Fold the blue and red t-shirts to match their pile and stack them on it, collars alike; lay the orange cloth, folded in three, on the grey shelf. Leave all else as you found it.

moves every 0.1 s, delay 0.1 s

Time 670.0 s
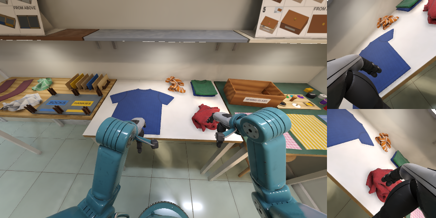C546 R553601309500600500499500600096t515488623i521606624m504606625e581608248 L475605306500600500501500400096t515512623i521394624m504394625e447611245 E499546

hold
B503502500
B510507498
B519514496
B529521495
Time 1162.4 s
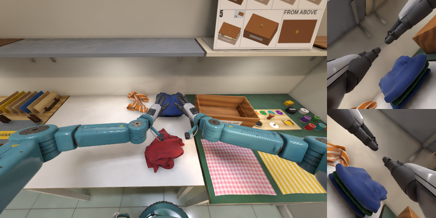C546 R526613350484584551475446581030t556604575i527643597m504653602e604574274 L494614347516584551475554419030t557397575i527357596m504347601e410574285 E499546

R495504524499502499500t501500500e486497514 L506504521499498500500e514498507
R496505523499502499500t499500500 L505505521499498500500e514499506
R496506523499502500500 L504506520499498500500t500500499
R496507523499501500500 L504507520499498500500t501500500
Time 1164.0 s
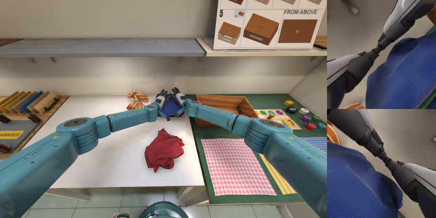C546 R523631386489589545480453586030t556604574i527643597m504653602e575576289 L498631378511588546480547414030t556396574i527357596m504347601e436576290 E499546

R500524501501500500500 L500524502
R500522500 L500521501
R500516500t501500500 L500516500
R500510500 L500510500
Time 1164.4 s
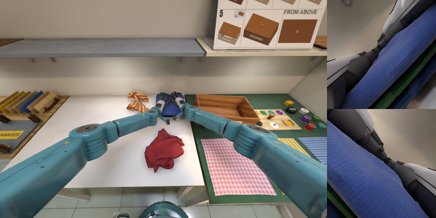C546 R523640387489588546480453586029t555604574i527643597m504653602e568581287 L498640379511588546480547414029t556396574i527357596m504347601e443580287 E499546

hold
L499504500i500500501m501500501
R501504500
Rt501499501 Lt500501501
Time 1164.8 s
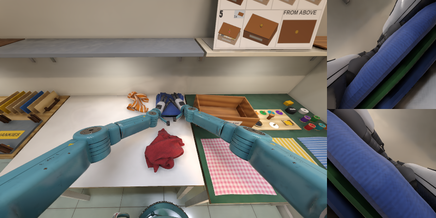C546 R523641387489588546480453586029t556604574i527643597m504653602e568582287 L498641379512588546481547414030t555396574i527356596m504346601e444581287 E499546

R501502500 L499502500
R501495500 L499495500
R501486500t500499502 L499487499m500501501e488491506
R501476498 L499476498500500501500t501500500i499501501e482486509
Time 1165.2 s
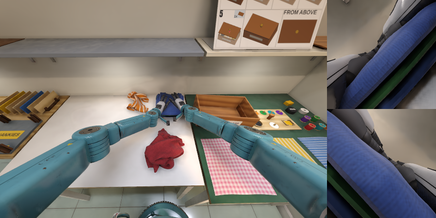C546 R523639386489588546480453586029t556604574i527643597m504653602e570580287 L498639379511588546481547414030t555396575i527356597m505346602e441579288 E499546

R501469495e525482506 L499469496
R501469489500499500500t501500499 L498469492500501500500i500500499
R502472482499498500500 L497472487500502500500i500499499m500499499
R503476477500497500500t499501499 L496475483500502500500
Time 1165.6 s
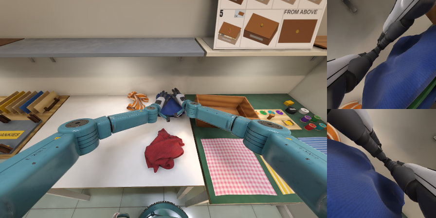C546 R523627383489588546479453586030t556603575i527643597m504653602e582574288 L497627376511588546480547414029t556396575i526357597m505347603e430574290 E499546

R503479475 L495478480499502500500
R503481473499498500500 L494481478499502500500
R504483472499498500500 L494484476500502500500e476491498
R505485470500498500500t501500500e524491490 L494486474500502500500
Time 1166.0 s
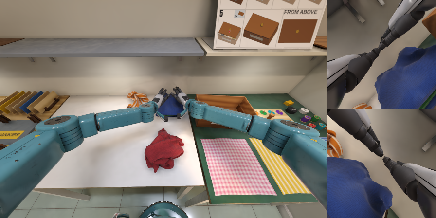C546 R525618372487588545476453585029t555604574i527643597m504653602e594571284 L495618367513588545477547415030t556396575i526356597m505346602e419570290 E499546

R505488469500498500500 L493488473
R505490469 L493491472499502500500
R505493468499498500500 L493493471
R506495468t499501500 L493494471500502500500
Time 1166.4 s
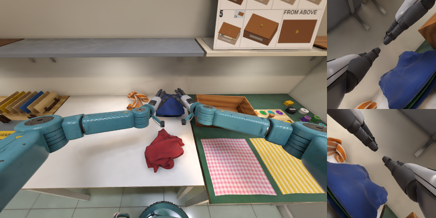C546 R527613358486588545475453584030t557603574i527643597m504653602e603569278 L492613355514588545475547415030t556396575i526356597m505346602e410569287 E499546

R506497469500499500500 L493496472
R504498476500499500500e512497491 L494498478e488499495
R502499484 L496500485
R501500493 L498500493
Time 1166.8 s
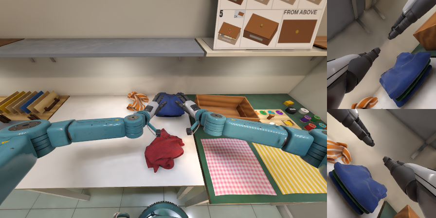C546 R529611346485588545473452584029t556604574i527643597m504653602e609568274 L489611345515588545474548416030t556396575i526356597m505346602e405569284 E499546

hold
hold
hold
R500500500
L500500500500501500500t501500500i500501501
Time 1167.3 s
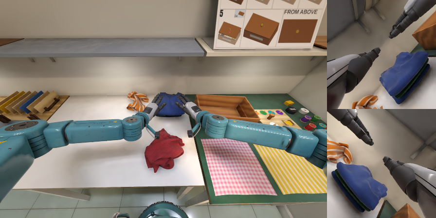C546 R529611345485588545473453584029t556604574i527643597m504653602e609568273 L489611343515588545474547416030t556396575i526356597m505346602e404569284 E499546

Lt508507505i499506507m500503504
Lt522533521i498513513m500514512
Lt513564539i496527522m499530520
Lt481588546i496528520m499540519
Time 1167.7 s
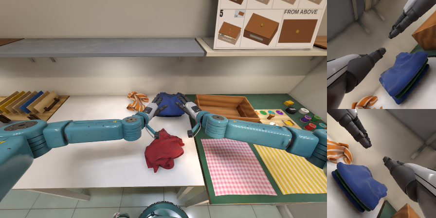C546 R529611345485588545473453584029t556604574i527643597m504653602e609568273 L489611343515588545473547416043t575422592i524369610m505360614e404569284 E499546

Lt442589531m500531512
Lt449558514i498515507
Lt464530500m500508501
Lt487512497
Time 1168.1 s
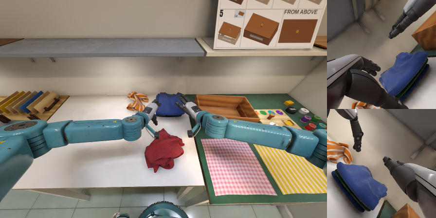C546 R529611345485588545473453584029t556604574i527643597m504653602e609568273 L489611343515588545473547416096t522506625i521393624m504391626e404569284 E499546

Lt493506498
Rt510492504i499495505m500498502
Rt523468520i497487513m500487511
Rt515438538i495471523m500471519
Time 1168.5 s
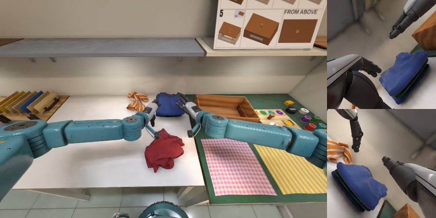C546 R529611345485588545473453584033t565597579i526639602m504650605e609568273 L489611343515588545473547416096t516512623i521394624m504393625e404569284 E499546

Rt482413547i495469522m500468518
Rt442411533i497479513m500471512
Rt445438514i499487506m500480506
Rt467469501m500487503
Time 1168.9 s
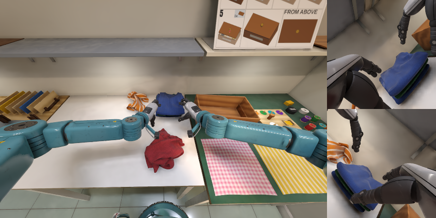C546 R529611345485588545473453584096t530500626i521609623m505613624e609568273 L489611343515588545473547416096t516512623i521394624m504393625e404569284 E499546

Rt489487497
Rt493495498
Ri500499501
R500499499500499500500t496501500i500492502m500496500 Lt499498501i500506501m500503500
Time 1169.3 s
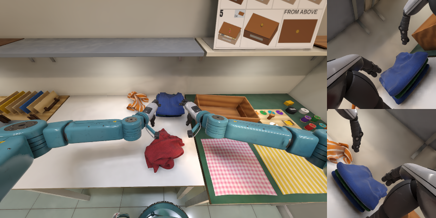C546 R529611345485588545473453584096t517488623i521606624m505607626e609568273 L489611343515588545473547416096t516512623i521394624m504393625e404569284 E499546

R502495493498497499500t498507502i500486502m500491500 L500497497498500501500t499492501i500512501m500509500
R504490485497495499500t500513502i500485501m500488500 L500492492496501502500t500489501i500515501m500512500
R506484476495492498500t500515501i500489500m500489500 L499488487493503503500t500487501i500512500m500512500
R508482470494490497500i500490500m499488500 L499487484492503503500t500488500i500512500m500512500
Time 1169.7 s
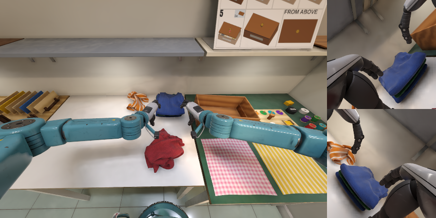C546 R530607339484590540466457584078t515500625i521590626m505595625e613564271 L489608340513591539470542414079t515501624i521410625m504405625e403566285 E499546

R508482468493489497500t500508499i500490500m499488500 L500489482491504503500t500488500i500510500m500512500
R508484467493488496500t500510500i500496500m500488500 L500493482491504504500t500489500i500505500m500512500
R507486468493487496500t500504500i500496500m500495500 L500496482491505504500t500495500i500503500m500505500
R506488468493487496500t500504500m500496500 L501499482491505504500t500496500m500504500e500486504
